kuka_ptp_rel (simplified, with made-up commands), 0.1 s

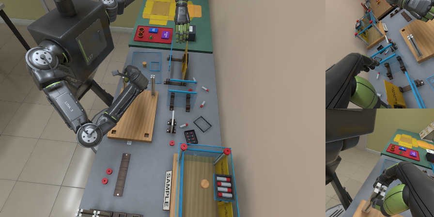R joints 54 27 -70 114 109 -73 -25, 211 28 187, -52 2 -85, -32 92 21, 16, tips 16 30 124, 24 62 125, 6 60 125, -10 42 56, -22 41 51. L joints 71 86 -56 108 122 -73 -44, 390 334 314, 4 -7 -100, -42 90 -8, 96, tips 15 12 123, 21 -106 124, 4 -106 125, -13 -107 122, -28 -104 102. Torso joints 451. Base. Camera 635 -506 892, -19 52 -83, 92 39 3

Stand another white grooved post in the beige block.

R: PTP_REL {A1 0.46, A2 -0.19, A3 -0.19, A4 0.18, A5 -0.25, A6 -0.40, A7 0.23}
R: GRIP(1.4)
